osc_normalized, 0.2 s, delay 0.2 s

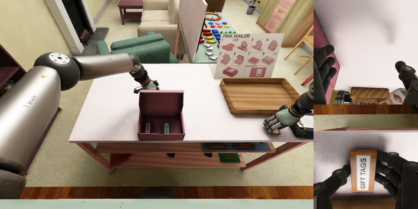R 488 -637 822, 0 0 -100, -7 100 1, 40, tips 0 -34 145, 23 26 146, 0 24 146, -23 21 146. L 666 -13 863, -1 -46 -89, 100 -2 1, 109, tips 0 64 145, 23 -63 147, 0 -63 147, -23 -63 147. Base. Head 0 52. Camera 132 -3 1484, 62 0 -79, 0 -100 0

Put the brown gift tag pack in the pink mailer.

[-0.010, 0.136, 0.209, 0.000, 0.000, 0.000, 0.60, 0.000, 0.000, 0.000, 0.000, 0.000, 0.000, 0.000, 0.000, 0.000, 0.000, 0.000, 0.000, 0.000, 0.000, 0.000, 0.000, 0.000, 0.000, -0.74, 0.000, 0.000, 0.000, 0.000, 0.000, 0.000, 0.000, 0.000, 0.000, 0.000, 0.000, 0.000, 0.000, 0.000, 0.000, 0.000, 0.000]
